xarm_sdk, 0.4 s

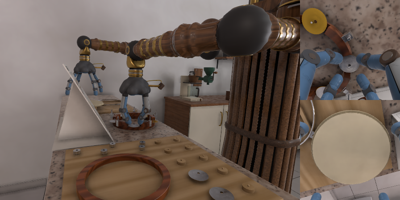R 800 -486 992, 0 0 -100, 89 45 0, 195, tips 0 -110 179, 109 0 179, 0 109 179, -109 0 179. L 628 -44 919, 0 0 -100, -46 89 0, 46, tips 0 30 179, 32 0 179, 0 -35 179, -32 0 179. Base. Camera 864 655 1121, -39 -91 -16, -92 39 3
right.set_servo_cartesian([799.7, -485.8, 991.7, -179.9, 0.0, 116.6])
right.set_gripper_position(850)
right.move_thumb(0.0, -109.6, 178.9)
right.move_index(109.4, 0.0, 179.0)
right.move_middle(0.0, 109.4, 179.0)
right.move_ring(-109.4, 0.0, 179.0)
left.set_servo_cartesian([628.3, -43.6, 919.1, -180.0, -0.2, -152.7])
left.set_gripper_position(198)
left.move_thumb(0.0, 30.3, 179.4)
left.move_index(32.4, -0.3, 179.0)
left.move_middle(-0.1, -34.8, 179.3)
left.move_ring(-32.5, -0.4, 178.8)
base.move(0.0, 0.0, 0.0)

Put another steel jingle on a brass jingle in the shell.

right.set_servo_cartesian([799.6, -485.7, 991.8, -179.9, 0.1, 116.6])
left.set_servo_cartesian([625.0, 13.6, 954.1, -180.1, 0.0, -150.5])
left.set_gripper_position(320)
left.move_thumb(0.0, 46.4, 179.4)
left.move_index(46.2, -0.3, 178.9)
left.move_middle(-0.2, -46.2, 179.3)
left.move_ring(-45.4, -0.4, 178.7)
